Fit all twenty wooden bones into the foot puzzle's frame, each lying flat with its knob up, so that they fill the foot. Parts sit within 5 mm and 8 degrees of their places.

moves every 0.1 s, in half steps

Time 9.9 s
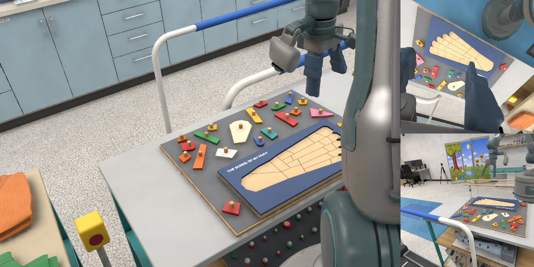C536 R555614437500600501423500436090e546499356

R500498497
R498498496
B500499500
R495496493 B500498499
R495496493 B500497499
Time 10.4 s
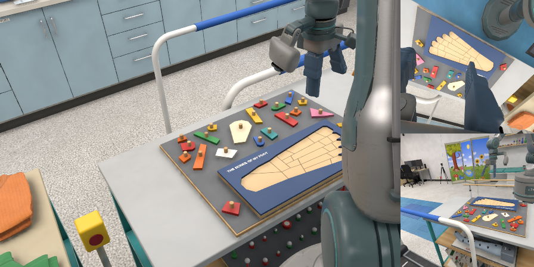C536 R555614437500600500423500436090e546499356

R492496491 B500496499
R489498491 B500495499
R488498490 B500495498
R486498489500498500500 B501494498
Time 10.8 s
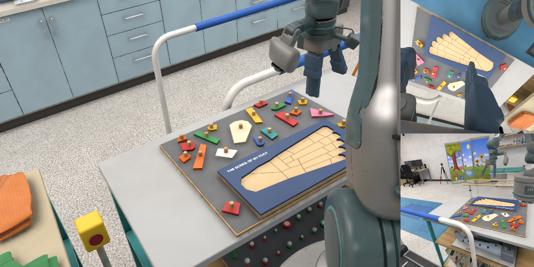C536 R555614437500600500423500437090e547499357

R485496487 B501493498
R482496487 B500491498
R482498485 B500491497
R480498483500498500500 B500490497
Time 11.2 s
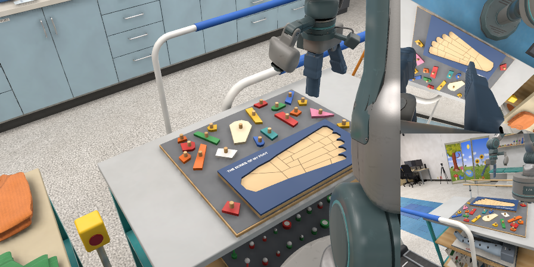C536 R555614437500600500423500436090e549498357

R477496484 B501489497
R476496482 B501488497
R477498481502498501500 B501488496
R474498478 B500487496
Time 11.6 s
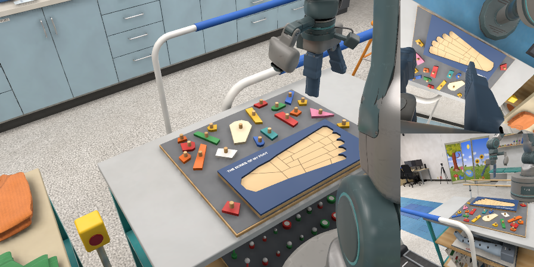C536 R555614437500600501423501436090e551497358

R471496478500498500500 B500486496
R471496478 B501485496
R468498479500498500500 B501485495
R467498477 B501485495
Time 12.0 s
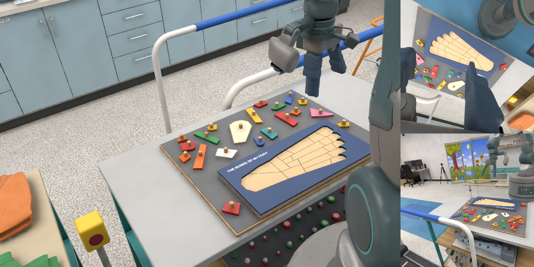C536 R554614437500600501423501436090e553495358

R468496476500498500500 B500484495
R467496475 B500483495
R467498475499498502500 B501483495
R464498475 B501483495
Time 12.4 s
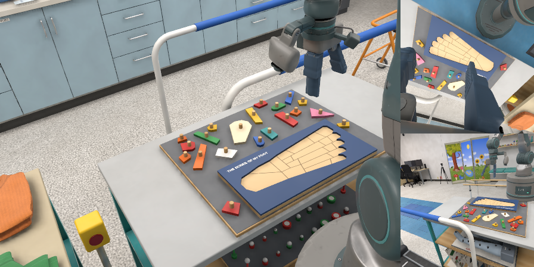C536 R555614437500600500423500436090e557494359

R462498474500496500500 B501482495
R463496472 B501482495
R465496473 B501482494
R462498473499498502500 B500482494
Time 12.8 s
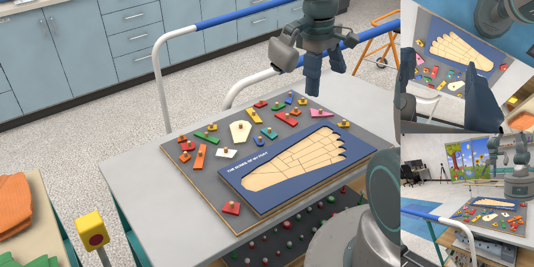C536 R554614437501600501423501436090e561493360

R461498472 B500481494
R462498471502498501500 B501481495
R461498472502498501500 B501481494
R462496474500496500500 B501481494
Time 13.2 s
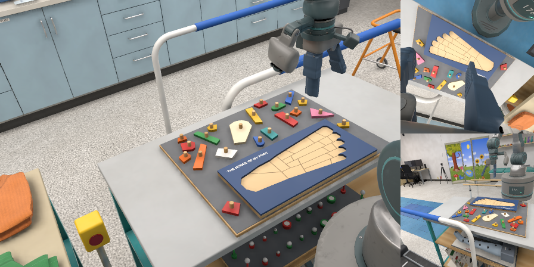C536 R554614437500600501423501436090e565492362

R463496472 B501481494
R464498472 B501481495
R461498472499498502500 B501481495
R462498473 B501481495
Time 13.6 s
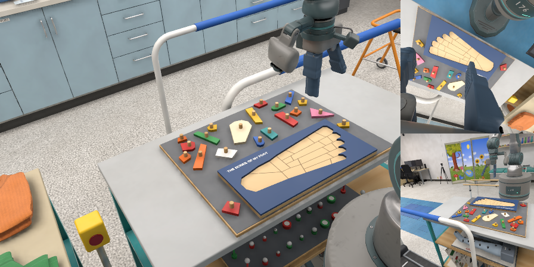C536 R554614437500600500423501436090e570491363

R464496475502496501500 B501482494
R464498475 B500482494
R464498472 B500482495
R465498473499498502500 B501482495
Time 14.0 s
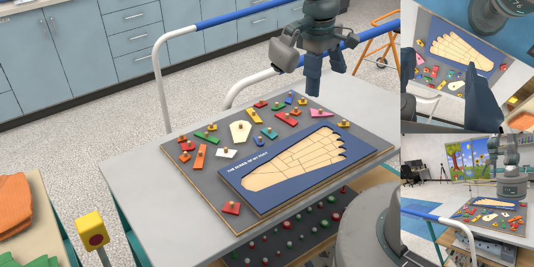C536 R554614437500600501423501436090e575491365

R467498477 B501483495
R467498477499498502500 B501484495
R468498476500498500500 B500484495
R469496474500498500500 B501484495
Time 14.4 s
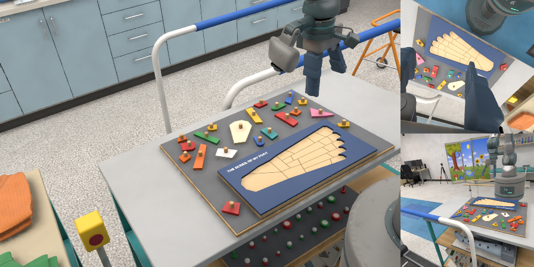C536 R554614437500600501423501436090e580490367

R471498478 B501485495
R471498481499498502500 B501486496
R471498481 B500487496
R476498479500498500500 B500487496
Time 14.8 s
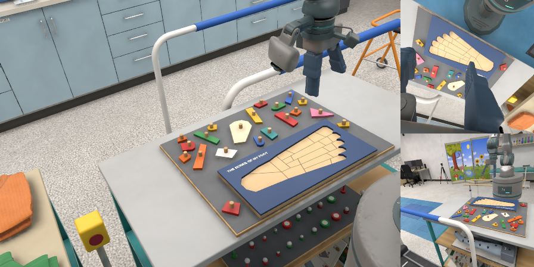C536 R554614437500600500423500436090e584490369

R477498481 B500488496
R477498483 B501488497
R479498485499498502500 B501489497
R480498486 B501490497
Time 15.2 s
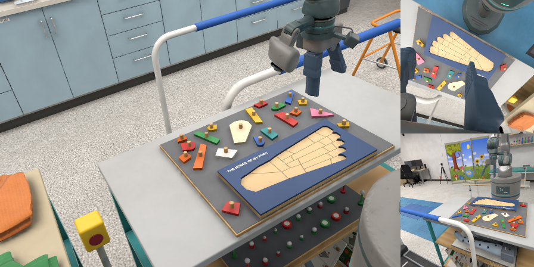C536 R554614437500600500423500436090e587490371

R483498486502498501500 B500491497
R483496486 B500492498
R488496487 B500493498
R488498490 B500493498
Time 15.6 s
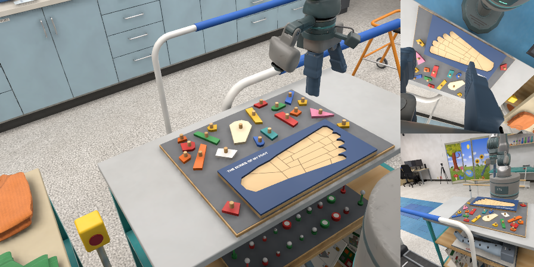C536 R555613437500600501423501436090e590490371

R489500491 B500494498
R491498492 B500495499
R495498493500498500500 B501497499
R497498495 B501498499
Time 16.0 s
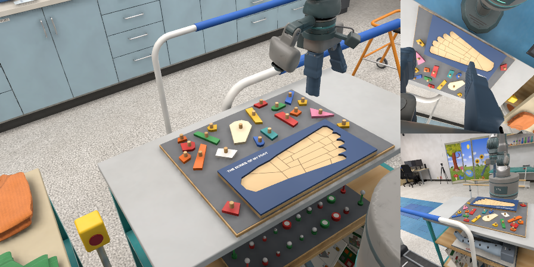C536 R555613437500600501424501436090e591490372

R498498496 B500498499
hold
hold
R500498497
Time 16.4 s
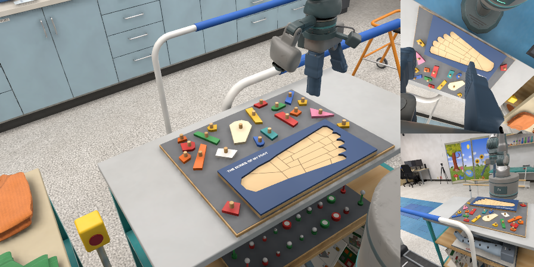C536 R555613437500600501424501436090e592490372

hold
hold
hold
R492498509499500502460
R481500523497500503460
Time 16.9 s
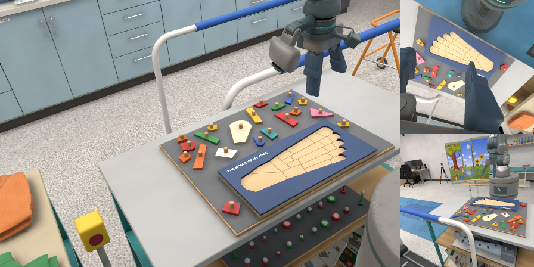C536 R554613437500600501424500436090e591490373

R465502544496502505460
R451504561496502505460
R438506578495502506460
R429508587492502509474
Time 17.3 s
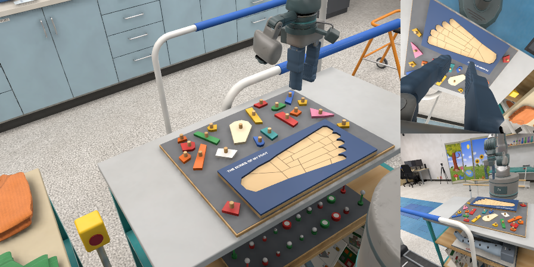C536 R545614449497600497423496436023e585493385

R426508592494504511500
R427508593494504511500
R425508591494504511500
R423508593494502511500
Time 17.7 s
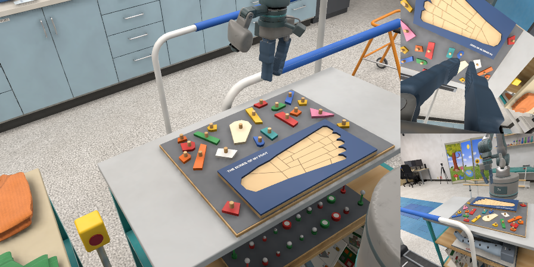C536 R532616465491599492422488438017e575503403

R425508594495502511500
R426506590495502511500
R435506579496504509500
R446504565497502508500
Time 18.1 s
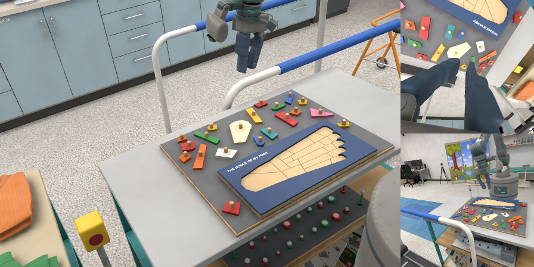C536 R515618486484598487422480441017e567516418

R464502543498502506500
R479500525
R492500509
R496500502
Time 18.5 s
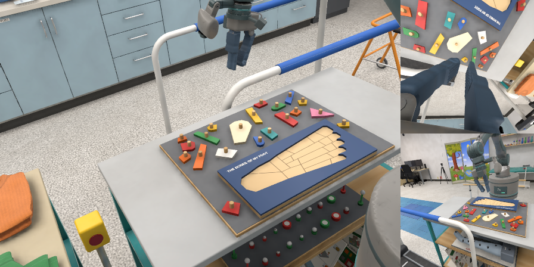C536 R510619493482597486422477442017e564522423

hold
R501498498499500502500
hold
hold
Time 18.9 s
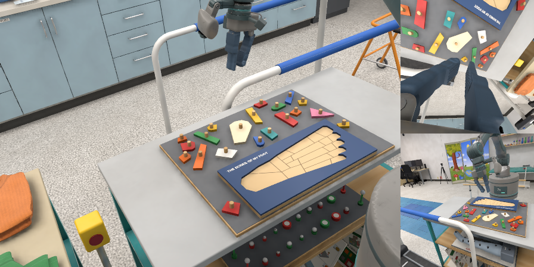C536 R510619493481597486422477442017e564523424

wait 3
R502496497
R502494497
hold
hold
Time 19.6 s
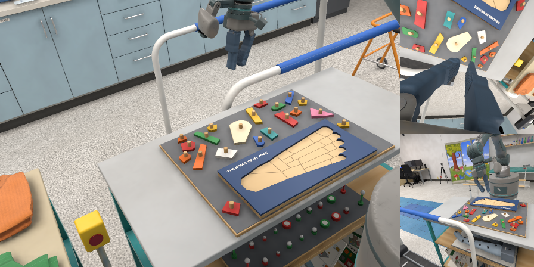C536 R510619493481597486422476442017e565522424

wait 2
R502504497e498512503
R502516497e498522503
R501528498e497536505
R499538497e497546505
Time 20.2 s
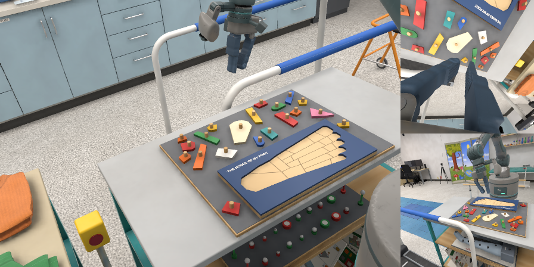C536 R510622492481597486422476442017e564525424

R499550497e497554505
R502554497e497556505
R501550498e497554505
R501544498e497552505
